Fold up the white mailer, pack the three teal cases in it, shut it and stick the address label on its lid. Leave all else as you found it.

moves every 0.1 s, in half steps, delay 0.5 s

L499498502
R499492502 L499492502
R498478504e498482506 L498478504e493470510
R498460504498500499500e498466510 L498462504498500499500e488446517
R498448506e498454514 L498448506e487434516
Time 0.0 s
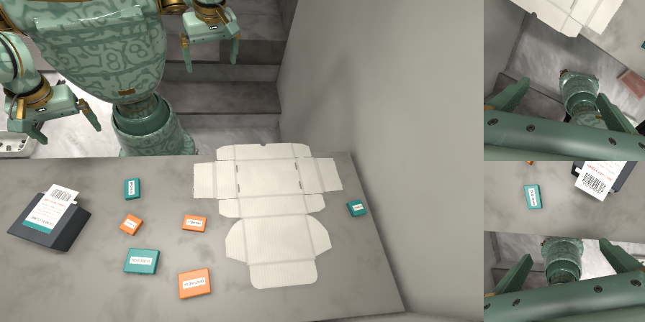C560 R404625333501600500408501461110e331565334 L488605380500600500407500462110e524568439

R498444504e500452515 L498444504e485434511
R500450500e501454513 L501448498e485438509
R501454498e501456513 L499454497e488444508
R501460498e502458512 L500460500e489448506
R500470500e502464510 L500470500e491454505
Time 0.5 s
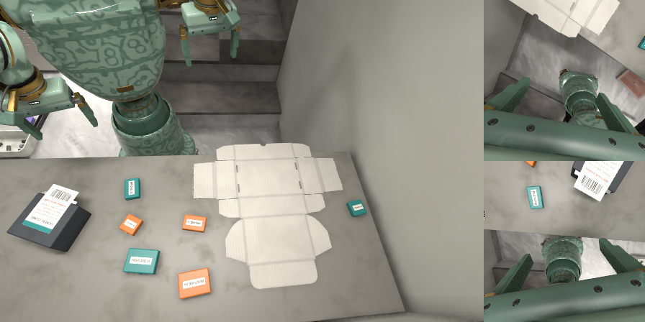C560 R404617334501600499408501461110e331559336 L488597380500600500407500462110e522558442

R501486498e502480505 L501486498500500500500e495470502
R501498498502500501500
hold
L500498500500500500500
hold
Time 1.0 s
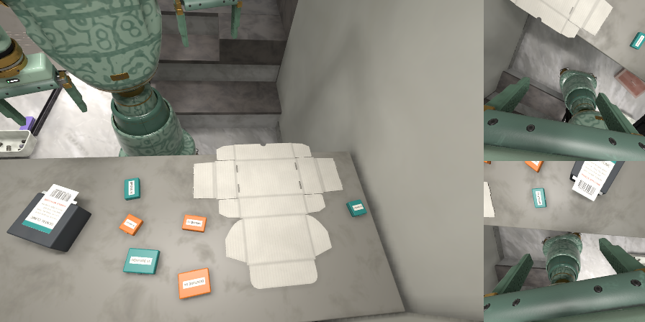C560 R404606334501600499408501462110e331547340 L488585380500600500407500462110e519543444

L499500502500500500488
L495530491500504500500
L492566479500510500489
L488588473500512500500
L488590473500512500488
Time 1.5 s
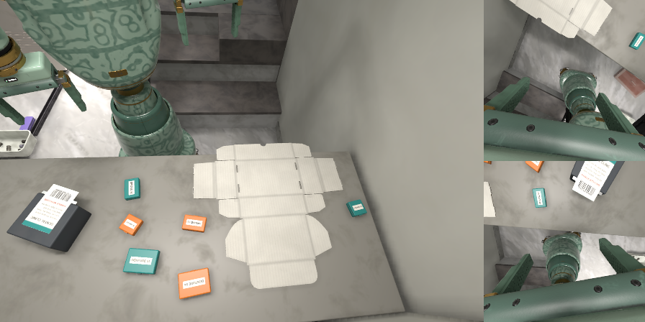C560 R405606333500600500408501461110e332547340 L488585380500600500407500462110e518542444

L487590475497512501500
L486590472497512501489
L486592472497512501500
L488592471498514499488
L488590473498514499500
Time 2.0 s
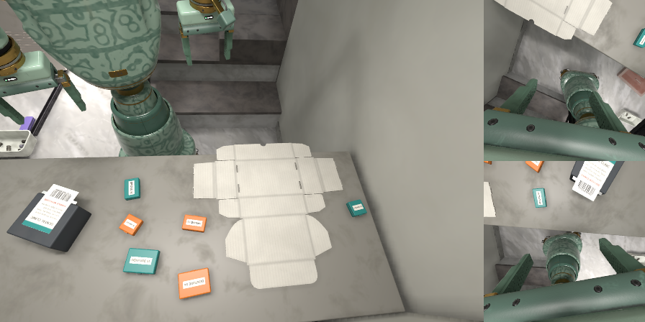C560 R405606333501600500408501462110e332547340 L486602374500600501405501469074e520550437

L486590472499512502488
L486590472499512502500
L488588473498512499500
L493560482498508499500
L497524492
